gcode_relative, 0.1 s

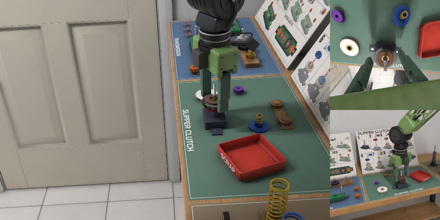R 950 117 56, 0 0 -100, -8 -100 0, 67. Camera 512 -548 534, 36 77 -53, 89 -46 -6

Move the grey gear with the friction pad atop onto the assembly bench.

G91 G1 X0.0 Y0.0 Z0.0 A0.0 B0.0 C0.0 S44.0
